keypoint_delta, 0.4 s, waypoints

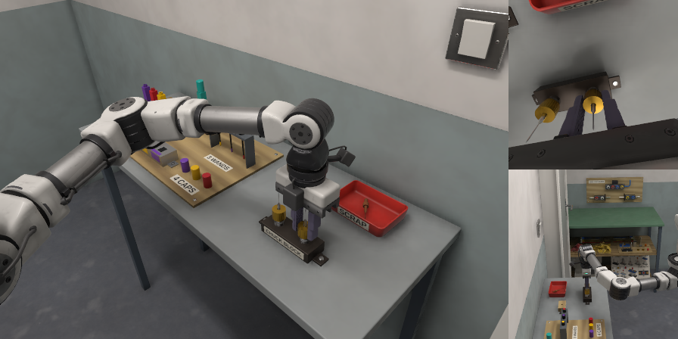R 70 508 528, -1 100 -1, 67 0 -74, 27. Base. Camera 566, -3 57 82, 100 5 0

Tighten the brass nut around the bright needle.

R500500501530500499473500502 B500500500
